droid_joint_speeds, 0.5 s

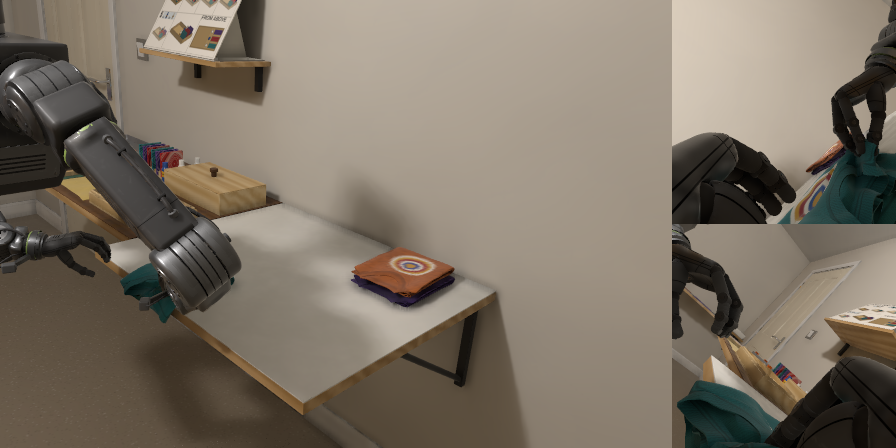R joints 20 57 -79 109 10 19 21, 306 -62 823, 20 61 -77, 24 73 64, 1, tips 12 29 106, 15 43 105, 3 42 107, -11 39 102, -24 40 92. L joints -5 57 -82 118 -104 -52 123, 231 87 832, 58 -43 -69, -57 38 -72, 36, tips 12 -15 104, 18 -63 105, 3 -63 105, -11 -64 102, -23 -66 92. Torso joints 782. Base. Camera -228 -1042 1385, 69 63 -35, 69 -72 7

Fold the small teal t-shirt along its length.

[0.00, 0.00, 0.00, 0.00, 0.00, 0.00, 0.00, 1.00, 0.000, 0.000, 0.000, 0.000, 0.000, 0.000, 0.000, 0.000, 0.000, 0.000, 0.000, 0.000, 0.000, 0.000, 0.000, -0.01, -0.15, -0.06, -0.30, -0.29, -0.25, 0.20, 0.56, 0.000, 0.000, 0.000, 0.000, 0.000, 0.000, 0.000, 0.000, 0.000, 0.000, 0.000, 0.000, 0.000, 0.000, 0.000, 0.000, 0.000, 0.000, 0.000]
